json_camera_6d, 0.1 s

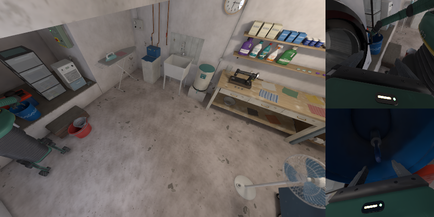R -2429 -36 1854, -41 21 89, -71 53 -46, 83. L -2395 252 1216, 13 -34 93, 95 32 -1, 110. Base. Camera 2139, 4 -63 -77
{"right": {"position": [-2.429, -0.036, 1.854], "rotation": [0.570, 0.819, 0.070, -0.712, 0.534, -0.456], "gripper": 0.083}, "left": {"position": [-2.395, 0.252, 1.216], "rotation": [0.296, -0.886, -0.358, 0.947, 0.322, -0.013], "gripper": 0.110}, "base": [0.000, 0.000, 0.000]}

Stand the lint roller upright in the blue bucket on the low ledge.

{"right": {"position": [-2.414, -0.053, 1.811], "rotation": [0.570, 0.818, 0.069, -0.712, 0.534, -0.456], "gripper": 0.096}, "left": {"position": [-2.396, 0.252, 1.216], "rotation": [0.296, -0.886, -0.357, 0.947, 0.321, -0.013], "gripper": 0.110}, "base": [0.000, 0.000, 0.000]}
